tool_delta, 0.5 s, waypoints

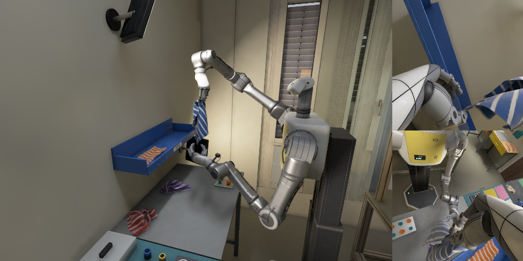R 42 179 1320, -10 93 36, 27 38 -89, 0, tips 17 39 135, 25 52 135, 6 57 137, -11 51 131. L 5 462 1266, -3 -35 93, 100 0 3, 35, tips 14 -25 134, 25 -76 135, 6 -76 135, -11 -77 131. Base. Camera 831, 0 28 96, 100 1 0

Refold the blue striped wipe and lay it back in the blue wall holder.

R500500500t503527489i497487495m499490495r500500499 L500500539500500500501t499500500m500500500 B500500500
